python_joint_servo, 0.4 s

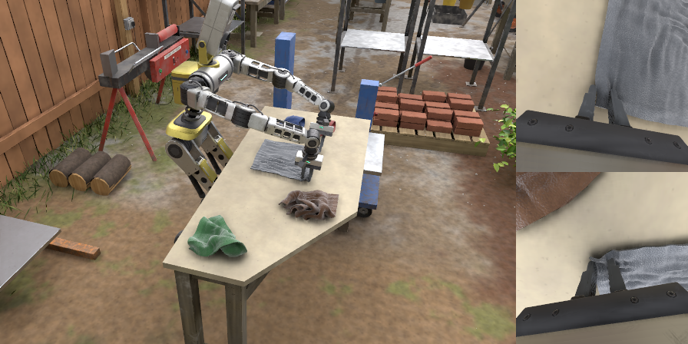R joints 88 24 -113 39 -65 76 -80, 590 -260 776, -6 10 -99, -100 -3 6, 19. L joints 81 0 -99 28 122 -69 -68, 588 -9 777, -6 -46 -88, -100 -1 7, 20. Torso joints 322. Base. Camera 830 -1738 1803, -25 79 -56, 95 30 1
right.servo_j([1.535, 0.419, -1.971, 0.686, -1.143, 1.328, -1.397])
right.gripper.move(0.019)
left.servo_j([1.407, 0.003, -1.736, 0.496, 2.121, -1.199, -1.192])
left.gripper.move(0.020)
torso.move(0.322)
base.move(0.000, 0.000, 0.000)

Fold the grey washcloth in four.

right.servo_j([1.540, 0.439, -1.979, 0.732, -1.149, 1.323, -1.374])
right.gripper.move(0.009)
left.servo_j([1.409, 0.031, -1.743, 0.561, 2.110, -1.182, -1.156])
left.gripper.move(0.009)
